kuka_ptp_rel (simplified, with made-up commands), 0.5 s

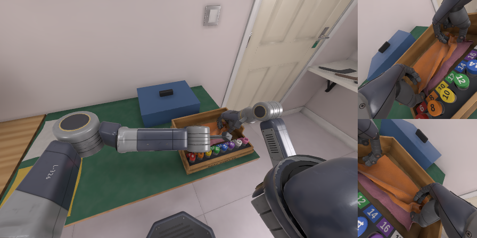R joints 86 43 -62 107 56 -86 -16, 433 -373 45, 0 0 -100, 97 24 0, 29, tips 15 25 124, 24 69 125, 7 69 125, -10 40 66, -21 39 59. L joints -16 85 -96 87 48 -84 93, 396 -183 51, 0 0 -100, -97 24 0, 29, tips 15 -25 124, 23 -69 125, 7 -68 126, -10 -40 66, -21 -39 60. Torso joints 452. Base. Camera 109 -27 554, 66 -21 -72, -31 -95 0

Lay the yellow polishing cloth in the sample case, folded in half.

R: PTP_REL {A1 0.99, A2 2.33, A3 2.01, A4 3.16, A5 3.03, A6 -3.51, A7 2.11}
R: GRIP(28.8)
L: PTP_REL {A1 0.37, A2 3.18, A3 1.70, A4 0.78, A5 3.14, A6 -1.52, A7 -1.12}
L: GRIP(28.9)
